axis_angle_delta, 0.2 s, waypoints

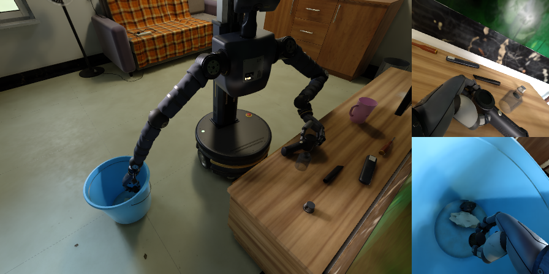R 62 -729 140, 5 21 -98, -27 -94 -21, 28, tips 15 25 124, 24 67 125, 6 67 126, -10 43 56, -22 42 51. L 476 103 505, 44 -75 -50, -86 -51 0, 46, tips 14 -14 124, 21 -74 126, 4 -76 125, -12 -74 122, -27 -72 109. Base. Camera 858 -634 1171, -66 32 -68, 46 89 -2

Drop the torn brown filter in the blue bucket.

right position: 0.0 0.0 0.0; rotation: -0.85 0.50 -0.14 0.2; gripper: 3.2; thumb: 0.0 -0.3 0.0; index: 0.0 0.3 0.0; middle: 0.0 0.4 0.0; ring: 0.0 0.0 0.0; little: 0.1 -0.1 0.1
left position: 0.0 0.0 0.0; rotation: -1.00 0.09 -0.03 0.1; gripper: 3.1; thumb: 0.1 -3.8 -1.1; index: -0.1 2.0 -0.5; middle: 0.0 1.0 -0.2; ring: 0.1 0.6 -0.1; little: 0.0 0.0 0.0
base: 0.0 0.0 0.0
